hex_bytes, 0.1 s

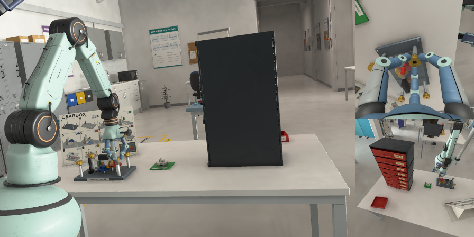R -317 374 1415, 0 100 0, -86 0 -51, 20, tips 0 -18 145, 16 8 145, -16 9 145. Base. Camera 472, -2 16 99, 99 12 0

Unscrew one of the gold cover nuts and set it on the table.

8007FE7F78078005E2F5B800800800800800800800800800800800800
